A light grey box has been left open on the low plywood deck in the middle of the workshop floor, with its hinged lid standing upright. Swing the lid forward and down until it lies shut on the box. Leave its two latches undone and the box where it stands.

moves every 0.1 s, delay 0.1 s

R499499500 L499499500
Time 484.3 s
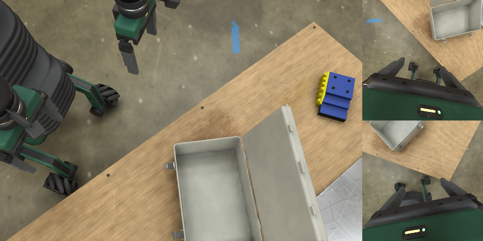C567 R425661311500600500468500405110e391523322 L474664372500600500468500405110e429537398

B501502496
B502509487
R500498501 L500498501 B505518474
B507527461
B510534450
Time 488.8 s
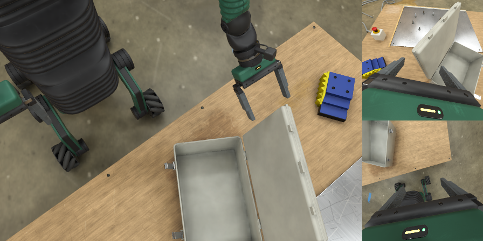C567 R412661316500600500418500442110e391523345 L561708354543574448416512447110e508585407

hold
hold
L499497499
hold
L500497499
hold
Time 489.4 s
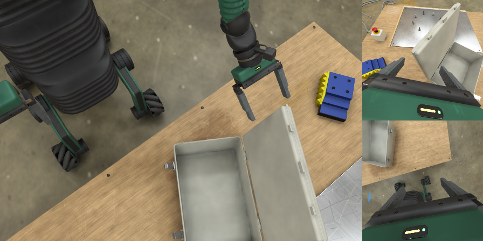C567 R412661316500600500418500442110e391523345 L560708354543574448416512447110e508585407

hold
hold
L508511490500500500491
L516524481500501500469
L516527480
L511520485500500500476
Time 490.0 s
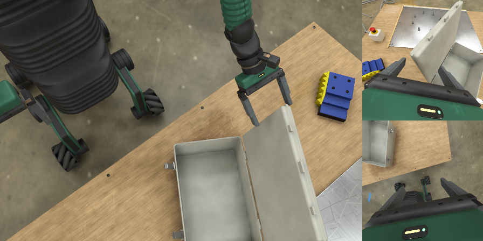C567 R412661316500600500418500442110e391523345 L564713350543574448416512448096e507593408

L500507492501503497500
L488495498503508494500
L478489499504512492500
L472487499505514490492
L469488498506515489500
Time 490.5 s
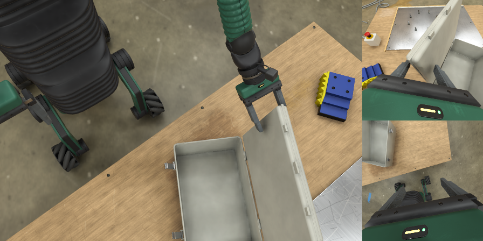C567 R412661316500600500418500442110e391523345 L563717346542573446412519457073e505597405

L468490498506516489493
L469492498506516489500
L469495498506516489495
L469499496506516490500
L470504494506515490508
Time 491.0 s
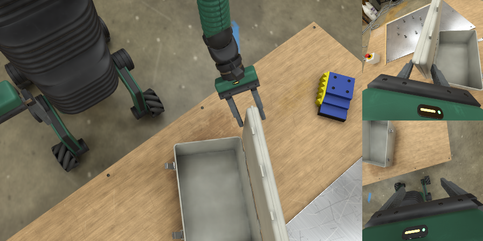C567 R412661316500600500418500442110e391523345 L547713345541570442410540485053e499589393

L472506494506515489500
L474506493506515489510
L475507492505515490500
L476507492505515489507
L476509491505516489500
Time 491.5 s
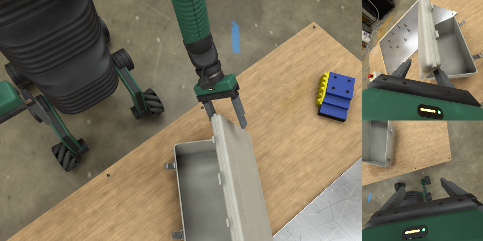C567 R412661316500600500418500442110e391523345 L531717341536570438420558518077e487594382

L476511491505515489507
L475513491505515490500
L475515492506515490504
L475518493506515490500
L478518494505514490500
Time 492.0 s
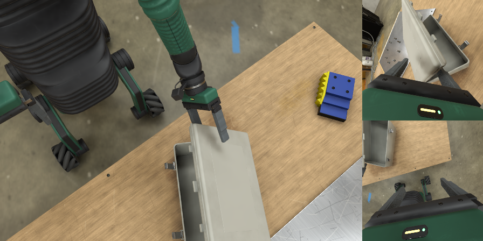C567 R412661316500600500418500442110e391523345 L518726336532570436442568545090e475604377

L486511497503508494500e496512502
Le511501506
L497500499500502500500e514499507
L490509497502507496500e501510504
L484519496504512492500
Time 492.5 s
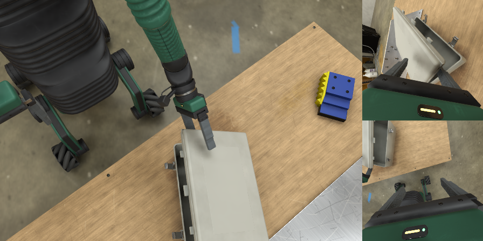C567 R412661316500600500418500442110e391523345 L513731335530570435455570555091e475608378

L483522497505513492500
L486519499504510493500
L490512503502505496500
L493507507
L496502508
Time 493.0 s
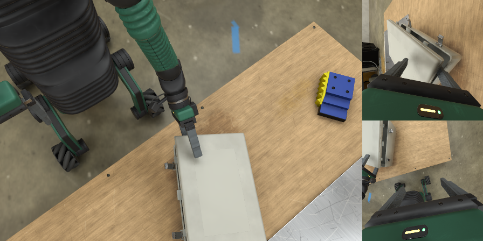C567 R412661316500600500418500442110e391523345 L506742334527571434474571565090e469618380

L498501508
L499501508
L499503507
L499504508
L499504509e508504507
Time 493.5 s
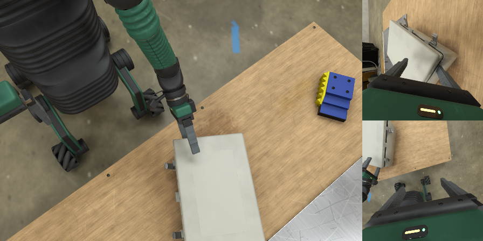C567 R412661316500600500418500442110e391523345 L505744338527571435473571565090e469620381

L499501506500500500503e507502505
hold
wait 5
L500499501
hold
hold
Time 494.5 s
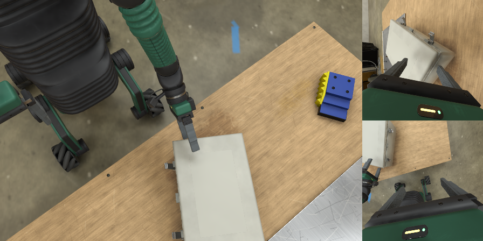C567 R412661316500600500418500442110e391523345 L505745340527571435473571565093e470620383

L499498503500500500517
L497493513500501500500
L495485524
L493472529
L491461529
L491453525
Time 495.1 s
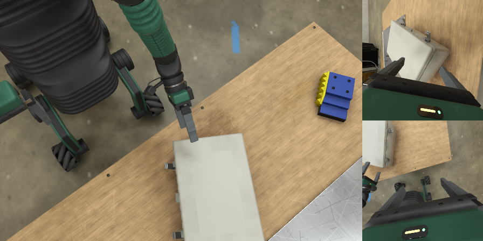C567 R412661316500600500418500442110e391523345 L502737350526571435474571566110e472611378

L492454520
L495470511
L498488503
hold
hold
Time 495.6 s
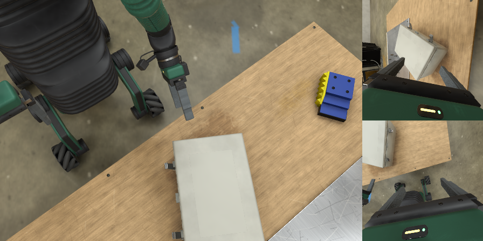C567 R412661316500600500418500442110e391523345 L500722357526571435474571566110e472601374

hold
hold
hold
hold
hold
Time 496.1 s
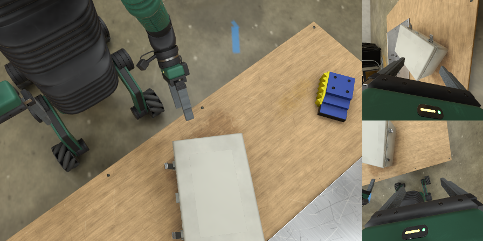C567 R412661316500600500418500442110e391523345 L500722357526571434474571566110e472601375

hold
hold
hold
hold
hold
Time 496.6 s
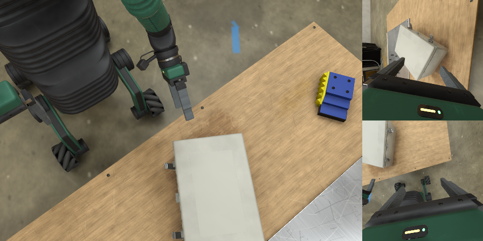C567 R412661316500600500418500442110e391523345 L500722357526571434474571566110e472601375

done
